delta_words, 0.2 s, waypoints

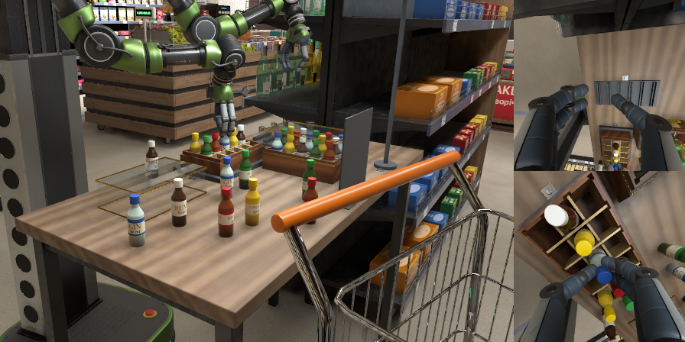R -89 336 1342, 7 99 -13, 45 -14 -88, 5, tips 0 -10 144, 12 11 146, -12 12 146. L 134 182 1726, -12 99 10, 73 16 -66, 32, tips 0 26 145, 12 -24 147, -12 -24 147. Base. Camera 1283, 1 32 95, 100 -3 0

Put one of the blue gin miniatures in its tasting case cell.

R down 9 tipaway 0 close 5t500511495i500489495m500486494 L right 0 open 1t500500500i500499500m500500500 B500500500
